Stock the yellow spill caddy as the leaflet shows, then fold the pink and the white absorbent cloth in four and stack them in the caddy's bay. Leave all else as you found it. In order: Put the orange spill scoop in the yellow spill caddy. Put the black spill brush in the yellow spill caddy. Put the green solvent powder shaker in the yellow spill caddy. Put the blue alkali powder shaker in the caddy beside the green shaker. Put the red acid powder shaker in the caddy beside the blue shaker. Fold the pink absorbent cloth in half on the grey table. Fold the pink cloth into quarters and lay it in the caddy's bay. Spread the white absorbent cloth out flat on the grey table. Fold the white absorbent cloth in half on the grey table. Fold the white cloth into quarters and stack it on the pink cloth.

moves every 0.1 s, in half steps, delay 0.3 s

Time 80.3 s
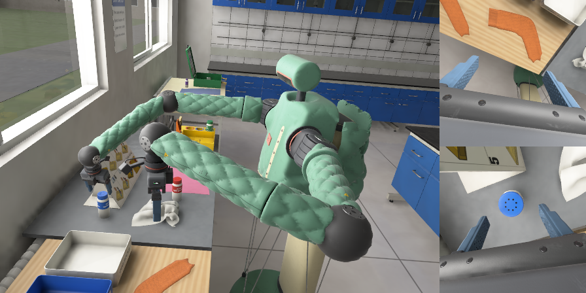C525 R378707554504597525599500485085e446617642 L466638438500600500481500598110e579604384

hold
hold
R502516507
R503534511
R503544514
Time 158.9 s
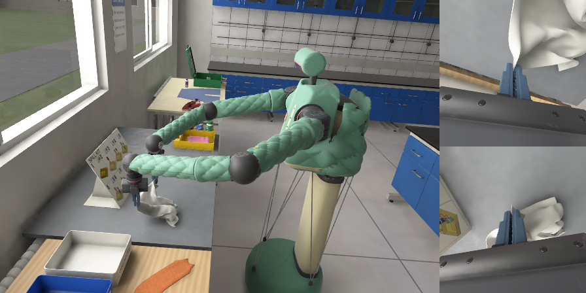C525 R434709596504600493600496498002e497646710 L424710545505600507599494516003e538628496

R554400547488502489500e498484558 L570398510512508490500e526480478
R563406550490500491500 L578404515512508492500e536482476
R573416551491500492500 L586416522511506494500e538488473
R577422552491500492500 L590422526508506494500
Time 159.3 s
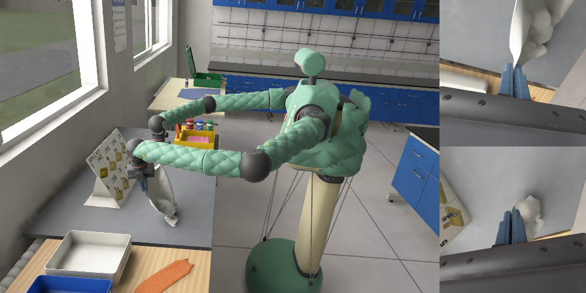C525 R444686606512598483599488497002e496641726 L438687545512598516599486508003e547621488

R580426552493500493500 L592426527508506494500
R583428552494500492500 L593428529508506494500e536490479
R586432552494500492500 L595430530508504494500e539488479
R587436553493500493500 L598434533508504494500e536488481
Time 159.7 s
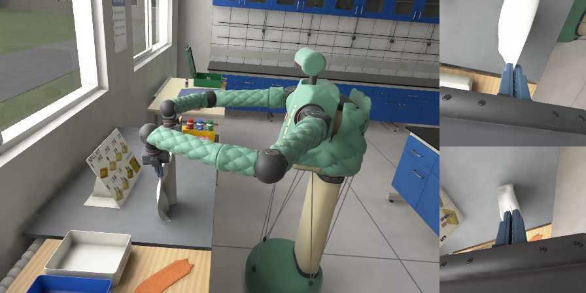C525 R457672615515597478599485498002e497638743 L454673549516597520599484503003e559618481

R593448555494500495500 L601446535505504494500e535496483
R599456555 L604456538504504496500e539498481
R606470556 L606470541e542498481
R609480556 L609478543
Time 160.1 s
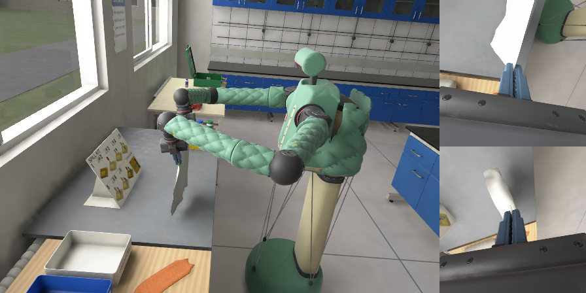C525 R477659626518595473598481498002e501637757 L476659557519595525598480499003e570615475

R609486556e522506553 L609484543
R607486555e522498550 L607486544
R609486556e523500551 L610486546
R607488555e523504551 L608488545
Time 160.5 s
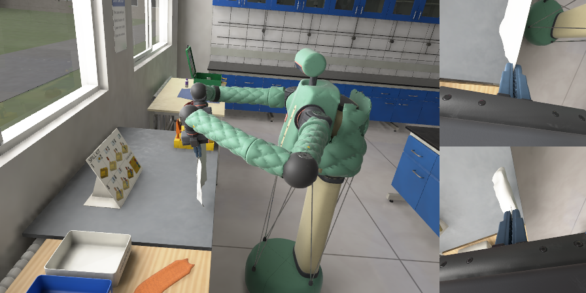C525 R496655635518595473598481498002e505637770 L495656566520595526598480498003e581615470

R594488548 L594488537
R577490541 L573490529
R544494526 L543494515
hold
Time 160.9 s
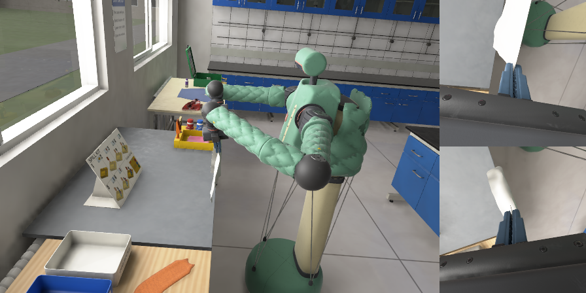C525 R517653645518595473598481498002e510636780 L516653575519595526598480498003e589615468

hold
hold
R503498506501500499500
hold
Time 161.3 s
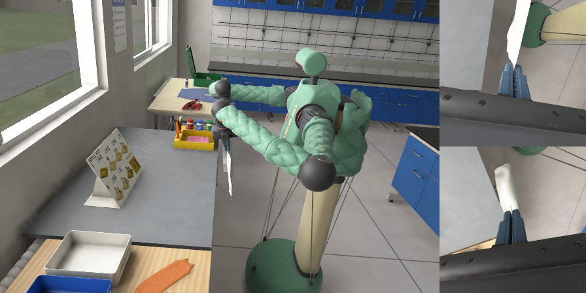C525 R522653647519595473598480499002e511636782 L521653578520594526598479498003e590615467

hold
hold
hold
hold
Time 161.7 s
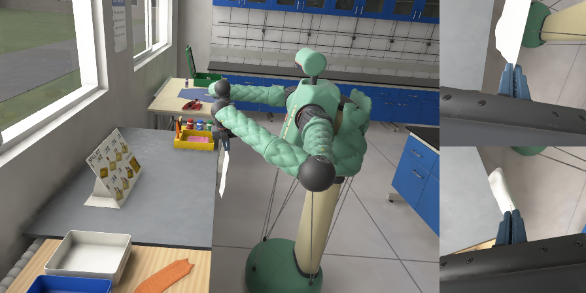C525 R523653647519595473598480499002e511636782 L522653578520594526598479498003e590615467

hold
R502498507
hold
hold
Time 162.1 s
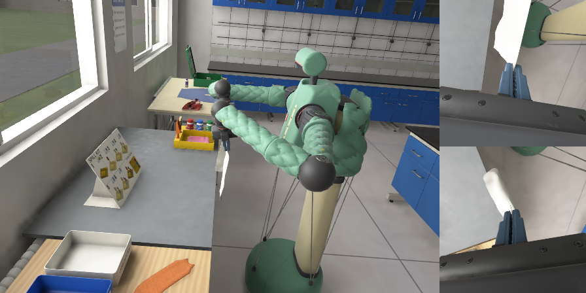C525 R523653647519595473598480499002e511636782 L521653578520594526598479498003e590615467

hold
hold
hold
hold
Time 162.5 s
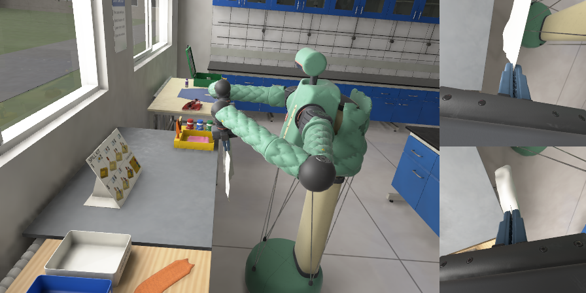C525 R523653647519595473598480499002e511636782 L522653578520594526598479498003e590615467

hold
hold
hold
hold
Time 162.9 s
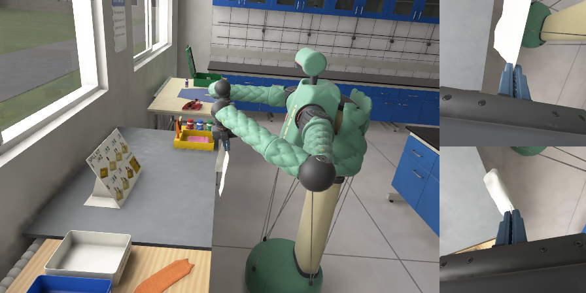C525 R523653647519595473598480499002e511636782 L521653578520594526598479498003e590615467

hold
hold
hold
hold
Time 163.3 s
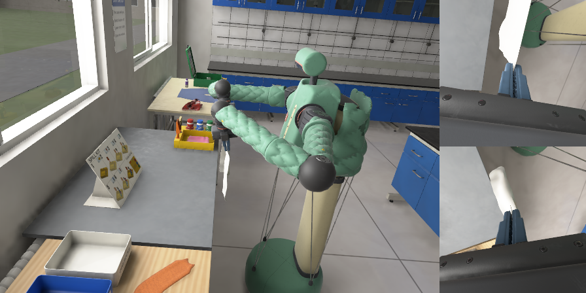C525 R523653647519595473598480499002e511636782 L521653578520594526598479498003e590615467

hold
hold
hold
hold
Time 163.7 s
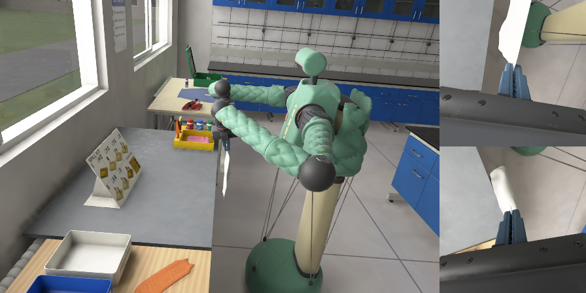C525 R523653647519595473598480499002e511636782 L521653578520594526598479498003e590615467

hold
hold
hold
hold
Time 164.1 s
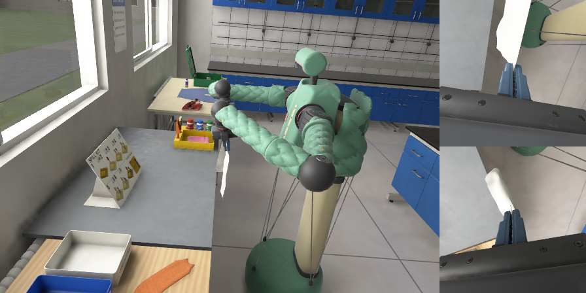C525 R523653647519595473598480499002e511636782 L521653578520594526598479498003e590615467

hold
hold
hold
hold
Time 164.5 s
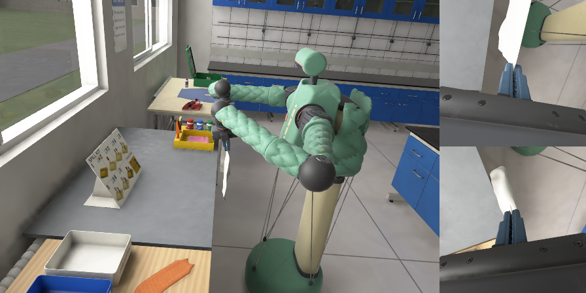C525 R523653647519595473598480499002e511636782 L521653578520594526598479498003e590615467

hold
hold
hold
hold
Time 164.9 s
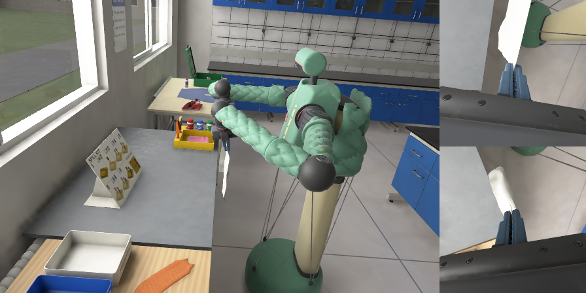C525 R523653647519595473598480499002e511636782 L521653578520594526598479498003e590615467

hold
hold
hold
hold
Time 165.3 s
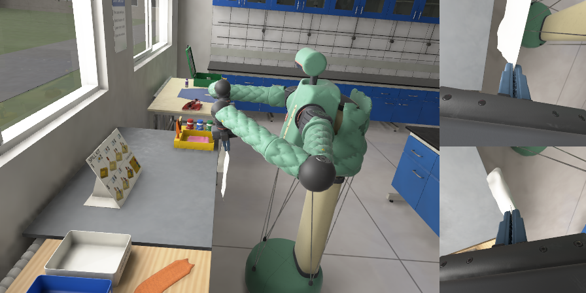C525 R523653647519595473598480499002e511636782 L521653578520594526598479498003e590615467

hold
hold
hold
R504524517 L502524510
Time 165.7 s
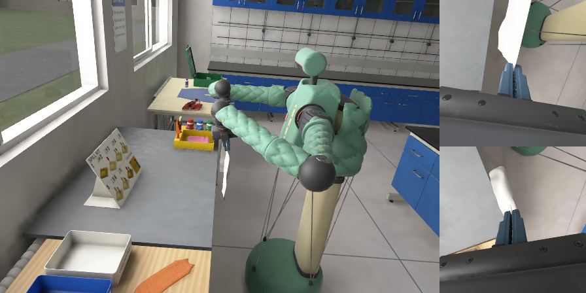C525 R523653647519595473598480499002e511636782 L521653578520594526598479498003e590615467

R505554527 L504552522
R506576535 L506574532
R507578536 L507578534
R509584535 L509584535
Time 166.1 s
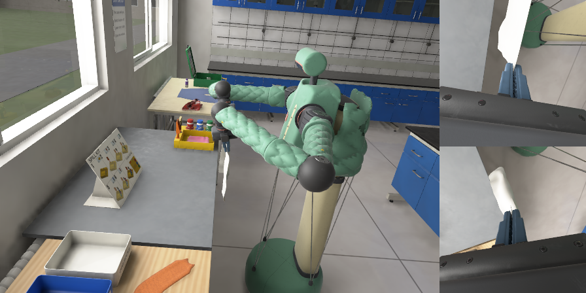C525 R523660650519595474598480498002e513639785 L522660581520594526598479498003e589616468

R509584535 L509582535
R509584535e537544539 L507584536e458518516
R508582532 L506582535e457516517
R503584527 L503582532
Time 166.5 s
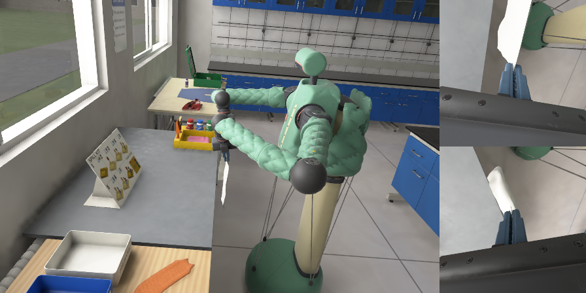C525 R524675655519595474598480498002e519649792 L523675587521595525598479498003e583620469

R494586521 L494582524
R476580502 L476578505
R458568483 L457568485
R446558464 L443560467
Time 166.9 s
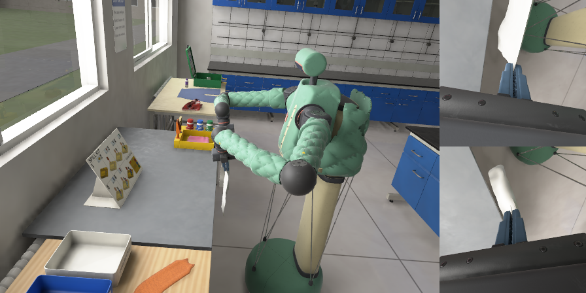C525 R524694661519595474598480498002e526658799 L523694594521595525598479498003e576624472

R439550457 L439550457
R434542456 L434542456e479508511
R430536461 L432536462
R425530469e475508456 L425528469
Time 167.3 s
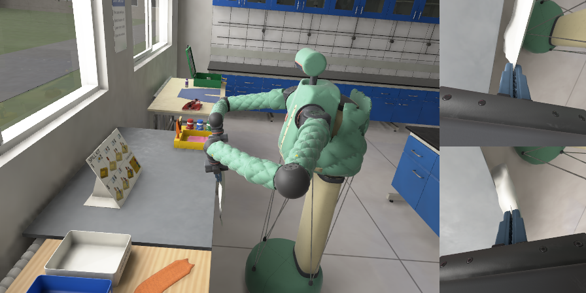C525 R514705654520595474598479499002e524664792 L512705587521594526598479498003e574628473

R420524478e477504460 L420522478
R413512488e479500464 L413512488
R414506497e480498468 L414506497
R412500501e480494471 L414500502
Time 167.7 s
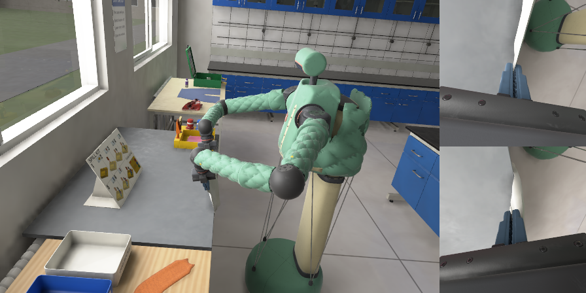C525 R498712647520595474598479499002e519666784 L497712580521594526598479498003e568629476

R412498504e480494468 L412498504
R411498505e480494465 L412496504
R410498504e479494461 L411498502
R411498502e477494457 L412498504
